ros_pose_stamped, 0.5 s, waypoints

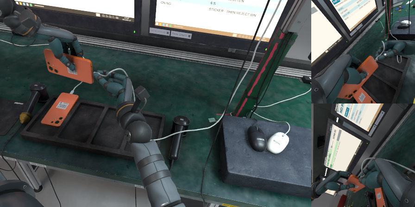R 468 83 1046, -1 99 16, 100 3 -8, 0, tips 15 41 124, 16 56 126, 7 45 63, -10 43 56, -22 42 51. L 454 169 1052, 1 -19 -98, -96 27 -6, 3, tips 18 -46 123, 21 -67 128, 4 -61 126, -13 -58 122, -25 -50 107. Camera 70 -272 1409, 69 29 -66, 45 -89 8
right_pose: {position: {x: 0.4676, y: 0.0827, z: 1.0464}, orientation: {x: -0.474, y: -0.443, z: -0.512, w: 0.563}}
right_gripper: {position: 0.0000}
right_thumb: {thumb_x: 0.0148, thumb_y: 0.0409, thumb_z: 0.1243}
right_index: {index_x: 0.0161, index_y: 0.0562, index_z: 0.1258}
right_middle: {middle_x: 0.0066, middle_y: 0.0448, middle_z: 0.0626}
right_ring: {ring_x: -0.0098, ring_y: 0.0425, ring_z: 0.0561}
right_little: {little_x: -0.0219, little_y: 0.0415, little_z: 0.0506}
left_pose: {position: {x: 0.4541, y: 0.1692, z: 1.0517}, orientation: {x: 0.600, y: -0.794, z: 0.079, w: 0.055}}
left_gripper: {position: 0.0030}
left_thumb: {thumb_x: 0.0176, thumb_y: -0.0464, thumb_z: 0.1228}
left_index: {index_x: 0.0213, index_y: -0.0675, index_z: 0.1275}
left_middle: {middle_x: 0.0038, middle_y: -0.0614, middle_z: 0.1264}
left_ring: {ring_x: -0.0128, ring_y: -0.0578, ring_z: 0.1220}
left_little: {little_x: -0.0251, little_y: -0.0505, little_z: 0.1069}

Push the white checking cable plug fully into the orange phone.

right_pose: {position: {x: 0.4662, y: 0.0833, z: 1.0480}, orientation: {x: -0.455, y: -0.511, z: -0.518, w: 0.514}}
right_thumb: {thumb_x: 0.0162, thumb_y: 0.0577, thumb_z: 0.1180}
right_index: {index_x: 0.0190, index_y: 0.0379, index_z: 0.1185}
right_middle: {middle_x: 0.0065, middle_y: 0.0449, middle_z: 0.0630}
right_ring: {ring_x: -0.0100, ring_y: 0.0428, ring_z: 0.0571}
right_little: {little_x: -0.0216, little_y: 0.0415, little_z: 0.0505}
left_pose: {position: {x: 0.4541, y: 0.1666, z: 1.0532}, orientation: {x: 0.600, y: -0.794, z: 0.081, w: 0.056}}
left_gripper: {position: 0.0000}
left_thumb: {thumb_x: 0.0155, thumb_y: -0.0602, thumb_z: 0.1165}
left_index: {index_x: 0.0216, index_y: -0.0593, index_z: 0.1258}
left_middle: {middle_x: 0.0045, middle_y: -0.0585, middle_z: 0.1249}
left_ring: {ring_x: -0.0128, ring_y: -0.0577, ring_z: 0.1220}
left_little: {little_x: -0.0238, little_y: -0.0493, little_z: 0.1064}
